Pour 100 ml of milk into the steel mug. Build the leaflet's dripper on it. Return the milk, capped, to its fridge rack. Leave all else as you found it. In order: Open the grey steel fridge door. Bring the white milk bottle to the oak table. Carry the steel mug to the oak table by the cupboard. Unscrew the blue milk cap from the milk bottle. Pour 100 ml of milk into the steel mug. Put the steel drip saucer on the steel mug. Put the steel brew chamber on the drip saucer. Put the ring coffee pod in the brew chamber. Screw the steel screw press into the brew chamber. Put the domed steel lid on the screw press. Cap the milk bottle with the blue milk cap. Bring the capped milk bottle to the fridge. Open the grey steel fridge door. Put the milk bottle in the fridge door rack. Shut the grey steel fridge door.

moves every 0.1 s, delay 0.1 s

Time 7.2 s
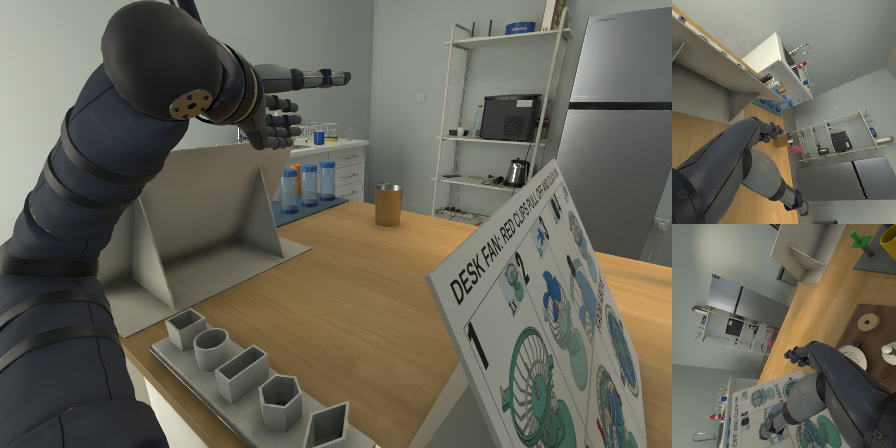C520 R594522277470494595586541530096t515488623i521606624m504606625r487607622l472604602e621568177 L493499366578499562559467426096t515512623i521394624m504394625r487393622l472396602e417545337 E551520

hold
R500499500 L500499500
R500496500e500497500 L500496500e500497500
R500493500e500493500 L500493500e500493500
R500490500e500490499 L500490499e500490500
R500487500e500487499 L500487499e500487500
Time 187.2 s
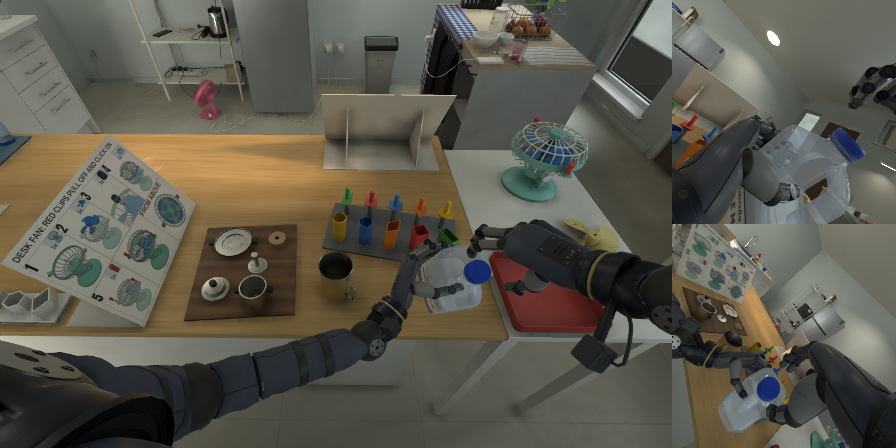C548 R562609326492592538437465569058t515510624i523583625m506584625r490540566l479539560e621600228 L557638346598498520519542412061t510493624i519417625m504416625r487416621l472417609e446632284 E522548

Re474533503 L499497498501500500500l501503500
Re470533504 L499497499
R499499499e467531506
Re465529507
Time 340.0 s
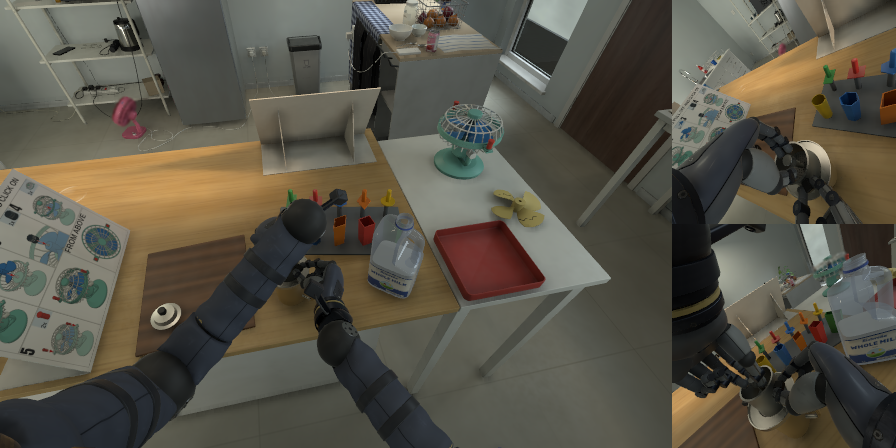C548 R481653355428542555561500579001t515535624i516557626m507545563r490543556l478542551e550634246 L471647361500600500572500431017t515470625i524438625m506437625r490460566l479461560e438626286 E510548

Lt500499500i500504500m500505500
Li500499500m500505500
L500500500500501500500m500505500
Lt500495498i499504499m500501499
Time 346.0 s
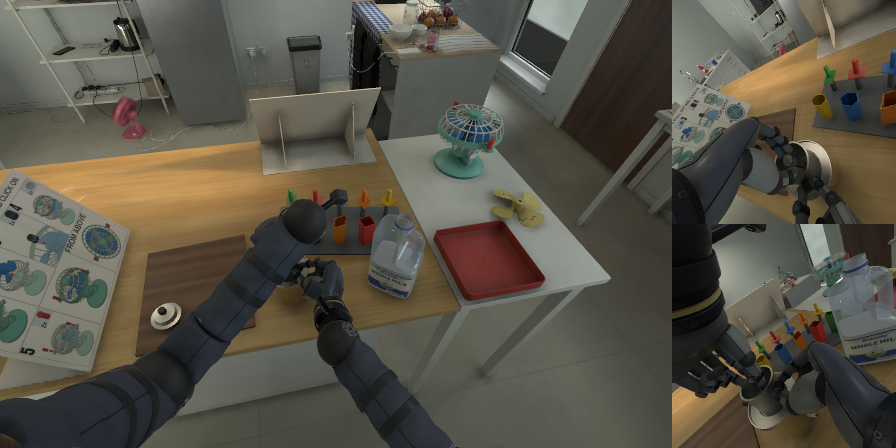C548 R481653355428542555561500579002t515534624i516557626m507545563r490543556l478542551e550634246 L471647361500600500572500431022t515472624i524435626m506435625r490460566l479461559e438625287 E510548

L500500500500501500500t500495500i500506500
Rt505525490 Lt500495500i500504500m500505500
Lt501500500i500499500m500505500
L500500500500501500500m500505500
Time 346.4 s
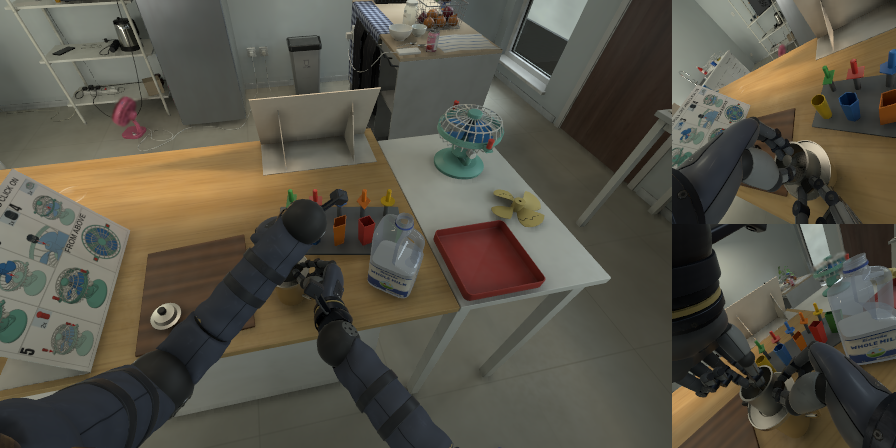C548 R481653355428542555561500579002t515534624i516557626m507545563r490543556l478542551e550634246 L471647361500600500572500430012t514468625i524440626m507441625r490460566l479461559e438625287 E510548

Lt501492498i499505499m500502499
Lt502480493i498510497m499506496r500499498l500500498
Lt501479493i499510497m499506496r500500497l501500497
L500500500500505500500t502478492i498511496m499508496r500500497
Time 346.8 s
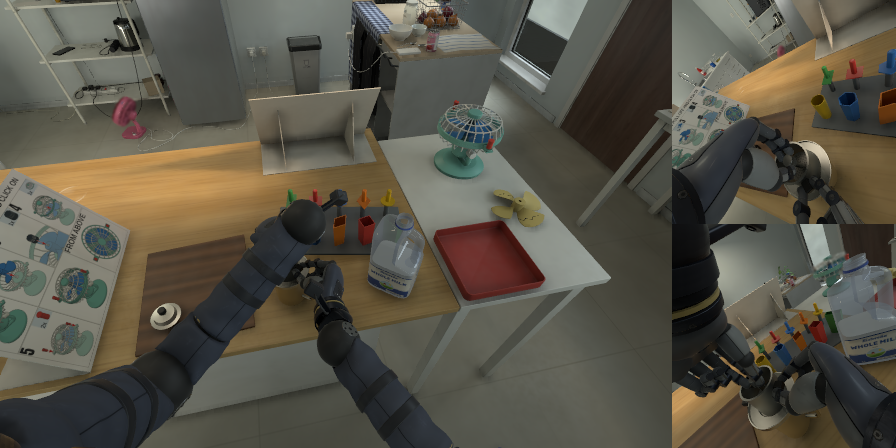C548 R481653355428542555561500579002t516534624i516557626m507545563r490543556l478542551e550634246 L471647361500600500571500430009t515466624i524441626m506443625r490460564l478461558e437625287 E510548

L500500500500523500500t502477492i498512496r500500497l501499498
L500500500500543500500r500500497l501500498e454495491
L499500499500553500500t502477491i498514495r500500497l500500498
L498500499500555499500t502474489i497516494m500509496r500500497l500500498
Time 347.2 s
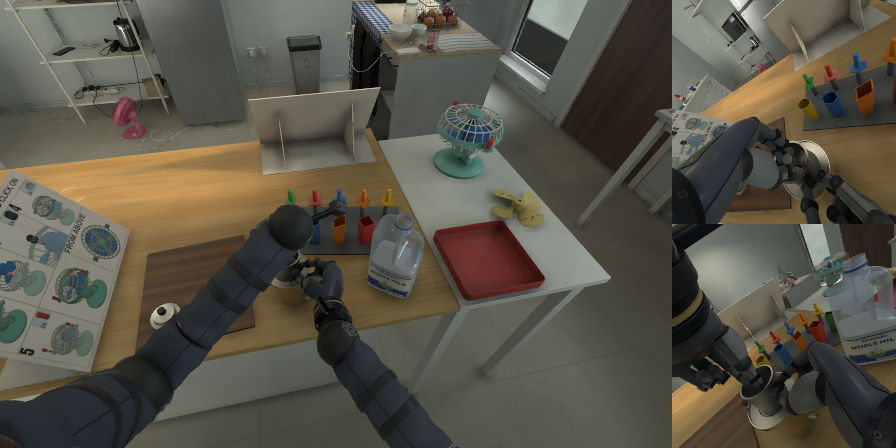C548 R481653355428542555561500579002t516534624i516557626m507545563r490543556l478542551e550634246 L471647361499600500536500407008t515465624i524440626m505444624r490460561l479460555e422623284 E510548

L499500500500556499500t502472488i496518493m500510495l500500498
L501500500500556499500t502471486i496518492m500511494r500499498l500499498
L501500499500554499500r500499498l500499498
L501500499499553499500t502471487i496519492
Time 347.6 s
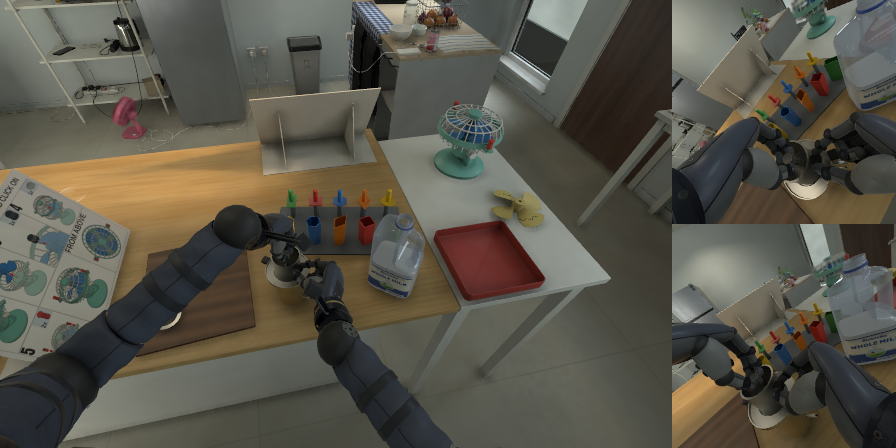C548 R481653355428542555561500579002t516534624i516557626m507545563r490543556l478542551e550634246 L471647361499600500457500410007t515464624i525440626m506444624r490459558l479460552e403613285 E510548

L501500499499553499500e483471521
L501500499499553499500m499511495r499499499l500499499e489466529
L501500499499553499500
L500500499499553499500
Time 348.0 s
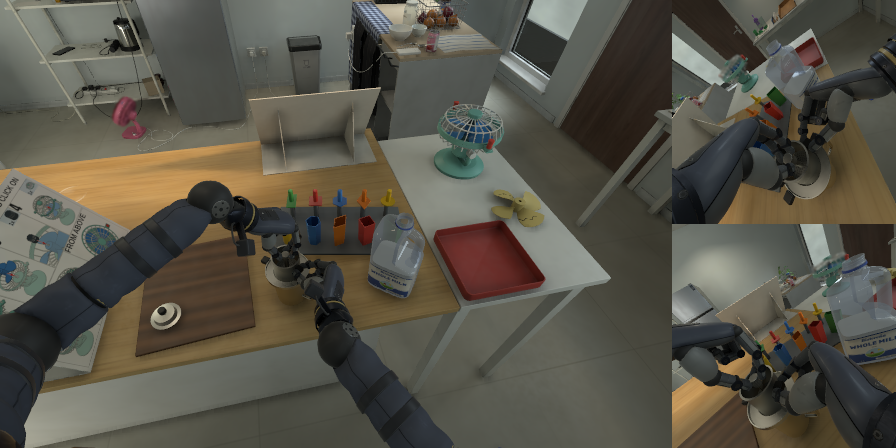C548 R481653355428542555561500579002t516534624i516556625m507545563r490543556l478542551e550634246 L471647361499600500406499465006t516463624i526441626m505444624r490459556l478459551e399600296 E510548

L501500499499554499500t500475489i494517493m501508496r500498499
L501499499500555499500t499473488i494519492m501508496
L501500498500555500500t496473487i494521491
L501500498499555500500t493474488m501504498
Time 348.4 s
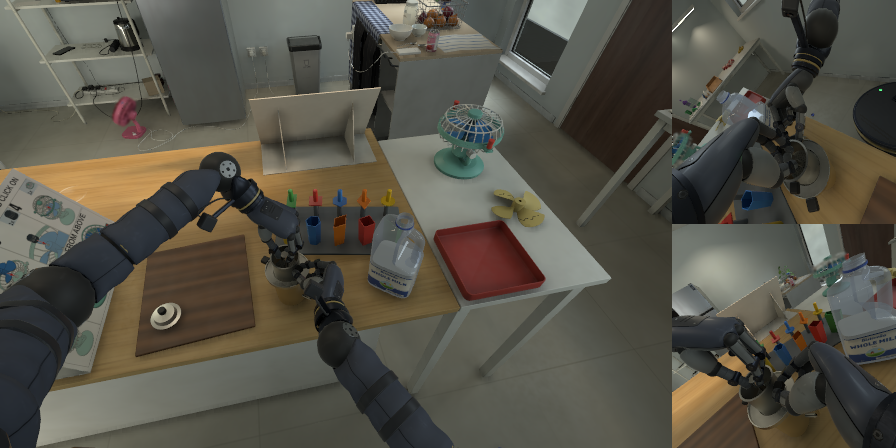C548 R481653355428542555561500580002t515533624i516556625m507545563r490543556l478542551e550634246 L471647361501600501409500542003t523462624i525439626m505449623r490457556l478458551e413596309 E510548

L501500499499556501500t491474487m501501499e546479531
L500500499500555501500t488474487i497524490m501498500
L499500500500540501500t485475488m500496502
Ri504479490
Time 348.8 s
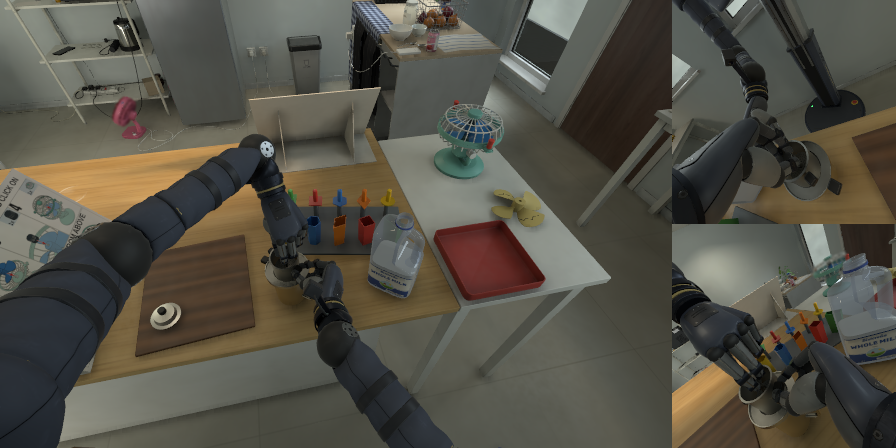C548 R480653355428542555561500580002t515532625i516555625m507545563r490543556l478542551e550634246 L471647361502600500465500594000t527458622i530443625m505452621r490457555l478458551e429589319 E510548

Lt493479490i491511496m500503498
L498500498500501501500
hold
Li492515493
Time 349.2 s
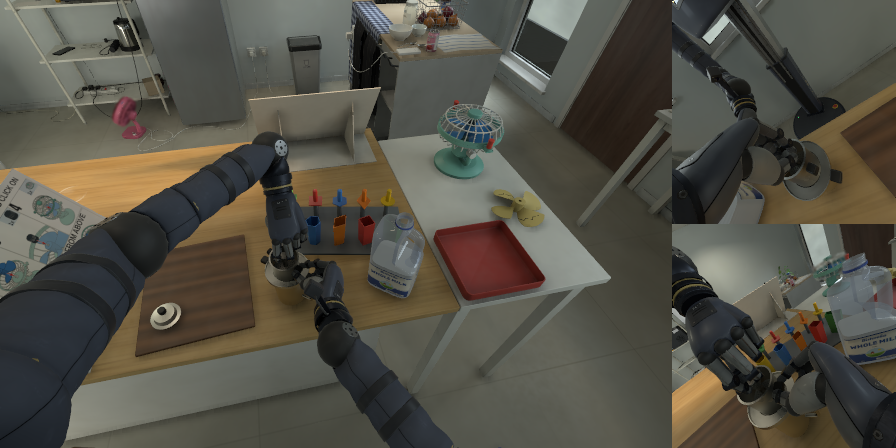C548 R481653355428542555561500580002t514533624i517556625m507545563r490543556l478542551e551634246 L471646361501600500473500596000t527453621i528441626m504451621r490457555l478458551e431589320 E510548

hold
Rt507526490i504477489 Lt492481490i493519493m501506498
L500501502
L500501503
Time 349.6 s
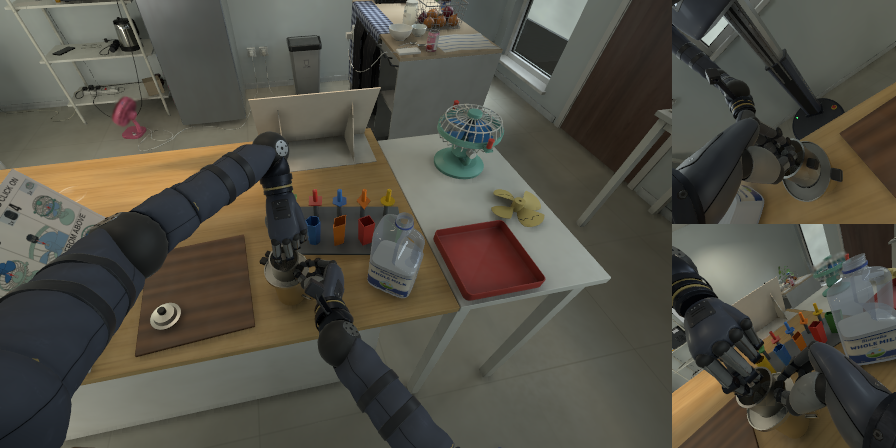C548 R481653355428542555561500580001t513535624i516557626m507545563r490543556l478542551e550634246 L471646361501600500474501597000t527452620i528439626m505451621r490457555l478458551e431589320 E510548

L499501504
L499501505
hold
hold
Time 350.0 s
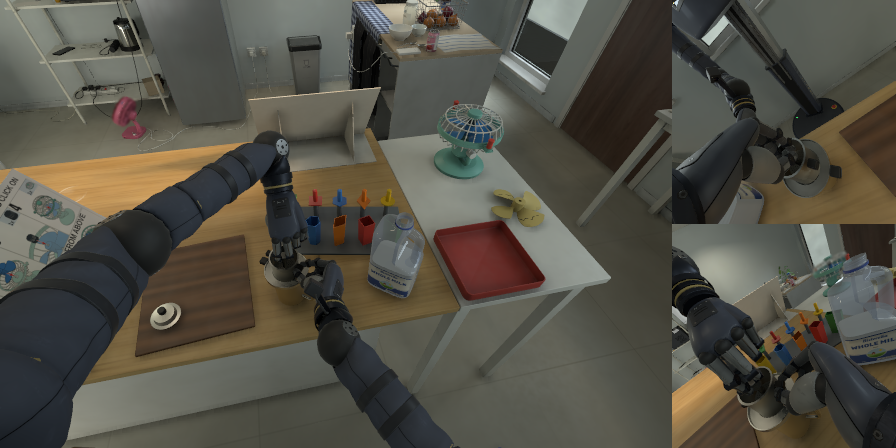C548 R481653355428542555561500580001t514536624i516558626m507545563r490543556l478542551e550634246 L471647363501600499474501597000t527452620i528439627m505450622r490457555l478458551e432588320 E510548

hold
Lt498504501i498502499m500501500l501500500
Lt498515502i499494500m500501500
Lt498516502i498493500m500500499
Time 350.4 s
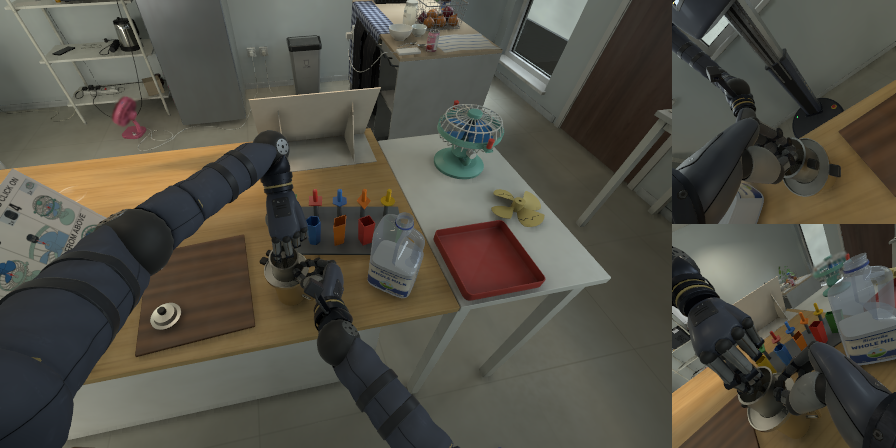C548 R481653355428542555561500580001t514536624i516558626m507545563r490543556l478542551e550634246 L471647363501600500474500596000t527454621i529437627m505450623r490457555l478458551e432588320 E510548

Lt499517502i498493500
Lt499516501i498493499m500500499
Lt499517501i501496500m500500501
Lt500521501i502500500
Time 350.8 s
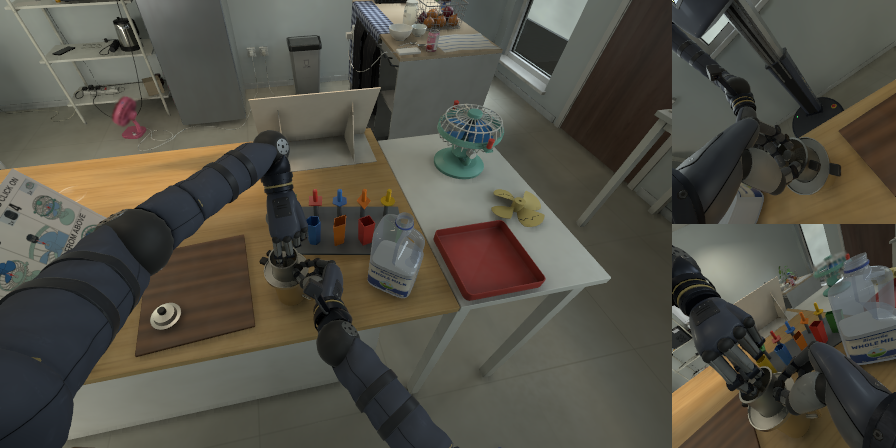C548 R480653355428542555560500580001t516535624i516558626m507545563r490543556l478542551e550634246 L471646363501600500473500596016t525471622i526428626m505451621r490457556l479458551e432588320 E510548

Lt501522502i502503501m500499501
Lt501513502i502503501
Lt500493500i501502500
Lt500485500
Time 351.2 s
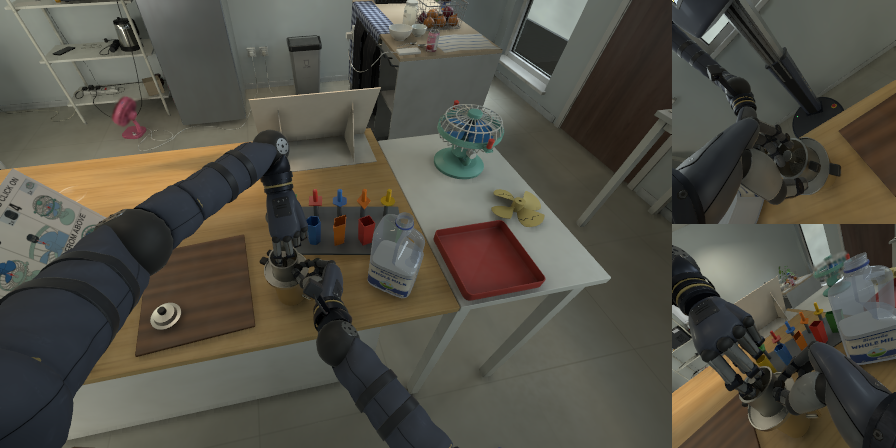C548 R480653355428542555561500580001t515535624i516558626m507545563r490543556l478542551e550634246 L471646363501600500473500596036t525491624i529430627m505450623r490457556l479458551e432588320 E510548

Lt500486499
L499500500t490495500i494504498m502485502r500503511l500503509
L500497500t490495501m502484503
L500493500t492496500r500502508
